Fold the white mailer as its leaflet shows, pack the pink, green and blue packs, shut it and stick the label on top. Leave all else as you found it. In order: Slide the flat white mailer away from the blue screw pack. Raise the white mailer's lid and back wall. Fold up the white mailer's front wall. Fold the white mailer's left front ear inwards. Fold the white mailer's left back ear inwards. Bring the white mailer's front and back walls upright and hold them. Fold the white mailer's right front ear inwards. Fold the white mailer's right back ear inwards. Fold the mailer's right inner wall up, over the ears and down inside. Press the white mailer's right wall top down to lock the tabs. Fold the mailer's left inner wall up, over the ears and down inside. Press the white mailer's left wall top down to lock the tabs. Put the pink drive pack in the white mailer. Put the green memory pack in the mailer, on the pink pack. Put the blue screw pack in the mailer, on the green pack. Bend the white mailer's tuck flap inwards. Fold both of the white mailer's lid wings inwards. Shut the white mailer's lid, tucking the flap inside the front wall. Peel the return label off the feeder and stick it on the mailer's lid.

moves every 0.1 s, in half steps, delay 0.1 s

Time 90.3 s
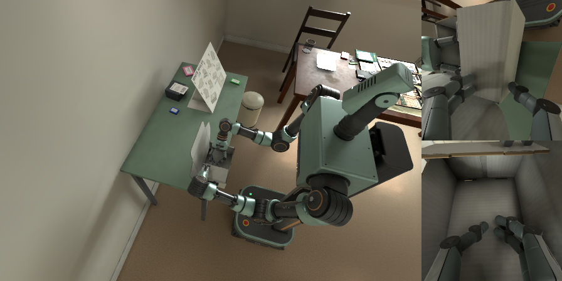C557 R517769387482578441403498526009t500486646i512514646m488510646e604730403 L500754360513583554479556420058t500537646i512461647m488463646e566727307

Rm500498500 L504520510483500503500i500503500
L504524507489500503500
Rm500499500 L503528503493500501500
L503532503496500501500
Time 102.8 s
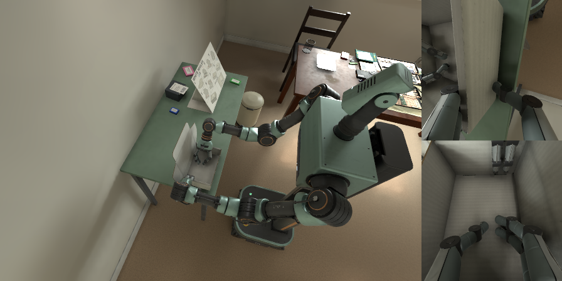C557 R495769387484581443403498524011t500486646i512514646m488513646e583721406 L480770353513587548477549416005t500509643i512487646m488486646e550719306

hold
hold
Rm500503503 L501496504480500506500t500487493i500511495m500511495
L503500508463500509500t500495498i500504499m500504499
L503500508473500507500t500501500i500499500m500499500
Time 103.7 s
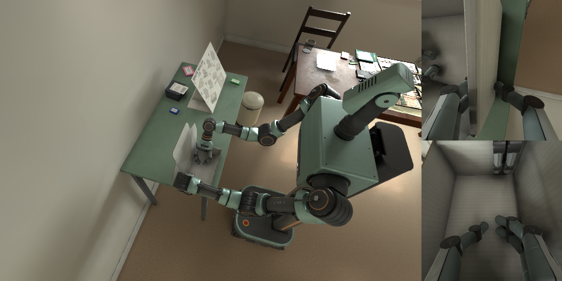C557 R496769387484581443403498524011t500486646i512514646m488513647e583721406 L480769354508595532475533409011t500512643i512484646m488484646e551718312

Lt500501499
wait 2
L501500499
L503500497
Lt500502501
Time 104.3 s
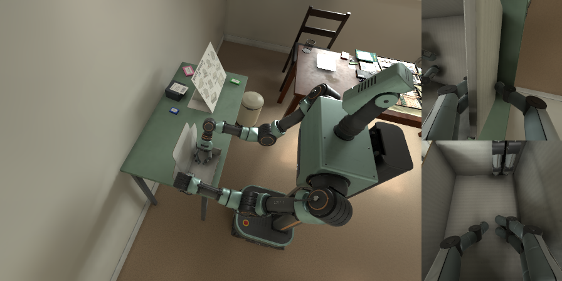C557 R496769387484581443403498524011t500486646i512514646m488513647e583721406 L480770354509595532475533409014t500513642i512483646m488483646e551718313

L500500500t500504502i500499500m500499500
Rm500503501 Lt500505503i500499501
Lt500505502i500499501m500499501
L501484499i500499501
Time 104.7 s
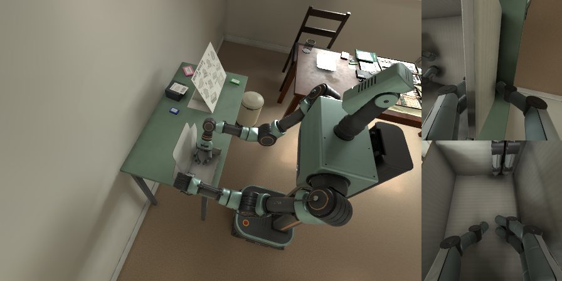C557 R496769387484581443403498524011t500486646i512514646m488513647e583721406 L480770354509595532475533409018t500517644i512482646m488482646e551718312

Rm500503502 L501458499
L500438500
L500428500
L508438494506500497500
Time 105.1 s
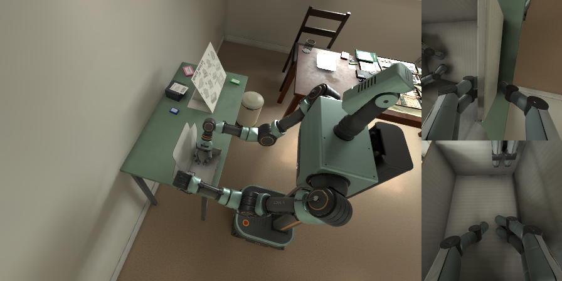C557 R496769387484581443403498524011t500486646i512514646m488514646e583721406 L480762353508595532475533409022t500520645i512481647m488481647e551718313

L520450486517500494500
L520472483518500496500
Rm500502503 L513488490511500497500
L504496499
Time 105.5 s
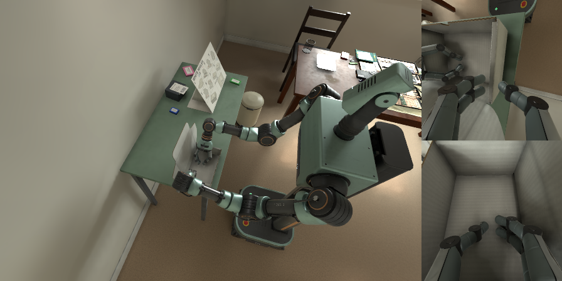C557 R496769387484581443403498524011t500486646i512514646m488514646e583721406 L483752351510591540476541412022t500520645i512481647m488481647e551719308

hold
Lm500499500
hold
hold
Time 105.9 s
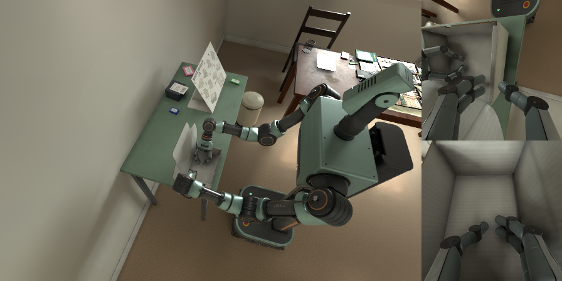C557 R496769387484581443403498524011t500486646i512514646m488513647e583721406 L483751351511590541476543413022t500520645i512481647m488481647e551719307

hold
L499498501
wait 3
L501500501t500496500i500506500m500506500
L501502501
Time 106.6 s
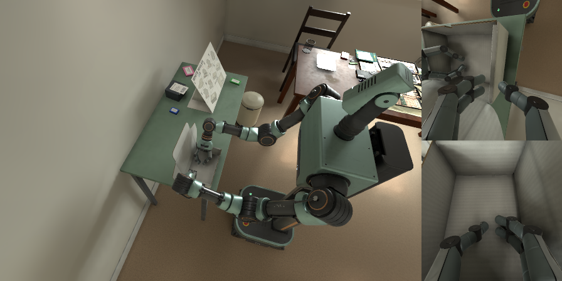C557 R496769387484581443403498524011t500486646i512514646m488513647e583721406 L483751351511590541476543413022t500520645i512481647m488480647e551719307

Rm500503502 L500504500t500496501i500506500m500506500
L500504500t500496500i500506499m500506499
L500504500t500495500i500506500m500506500
Lt500494500i500506500m500506500
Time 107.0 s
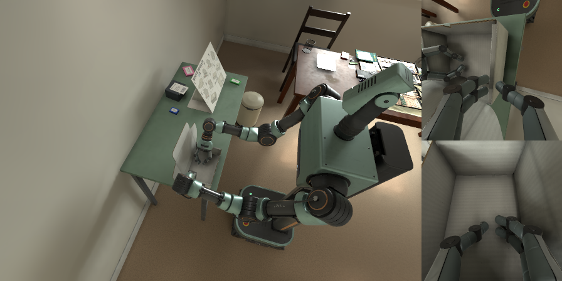C557 R496769387484581443403498524011t500486646i512514646m488513647e583721406 L483752351511590541476543413009t500515646i512489647m488488647e551719307

L500502500t500495500i500505500m500505500
L500504500t500495500i500505500m500506500
Lt500499500i500501500m500501500
Rm500503501 L501504501t500493497i500506498m500505498
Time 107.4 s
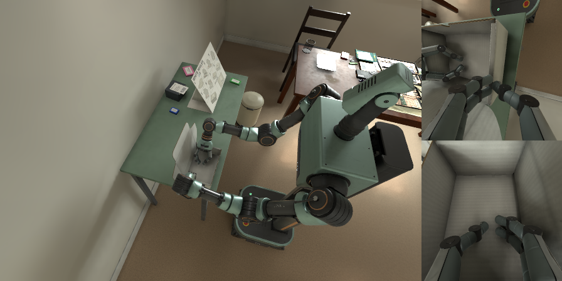C557 R496769387484581443403498524011t500486646i512514646m488513647e583721406 L483753351511590541476543413000t500508646i512494647m488494647e551719307

L500512500t500485493i500512495m500511495
L500520500t500478488i500518491m500517491
L500530497t500483490i500516492m500515492
Rm500500502 L500540494t500491494i500512495m500510495
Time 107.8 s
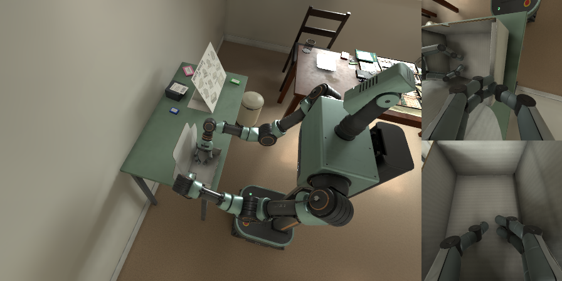C557 R496769387484581443403498524012t500486646i512514646m488516647e583721406 L483753352511590542476543413000t500501643i512496645m488497645e551719307

L499550493t500492496i500511496m500509496
Rm500498501 L499556493t500485491i500518492m500516492
Rm500497500 L499558493494500497500t500489494i500515494m500514495
Rm500495500 Lt500493496i500513496m500511496
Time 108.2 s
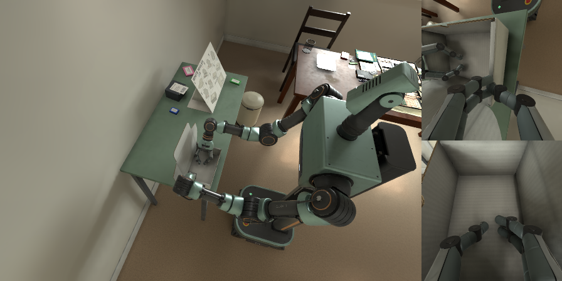C557 R497769387484581443403498524013t500486646i512514646m488518648e583721406 L483754352510590543475544414000t500499642i512495645m488496645e551719306

Rm500494499 Lt500498499i500510498m500508498
Rm500494499 Lt500502501i500507500m500505500
Rt500498500i500501501 L500554494t500503502i500505500m500503500
Ri500501500m500494498 L499540496t500511503i500496502m500494502
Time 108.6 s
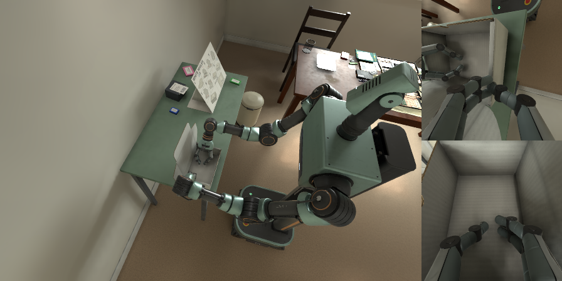C557 R497769387484581443403498524013t500486646i512514646m488517648e583721406 L483754351511590543475544414000t500501642i512494645m488495645e550719306

R501512501500500494500t500499500 L500524497t500526505i500479503m500483503
R507486504500502494500 L500510500t500536503i500473502m500469502
R514456508499504496500m500495499 L503496506i500475501m500472501
R514426525499504499500m500499500 L507480507t500519499i500480499m500474500
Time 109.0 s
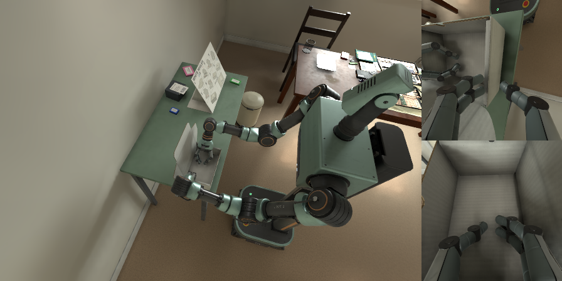C557 R497768387485581443403500525013t500484646i512514646m488513646e584722406 L482755350512590541476543413038t500529647i512474648m488475647e551719306

R523418545500502500500m500502500 L509470503i500489499m500488499
R524422555 L507470499500500508500m500495499
R524428558 L503470500502500513500
R527432561 L503470500500500517500m500501500
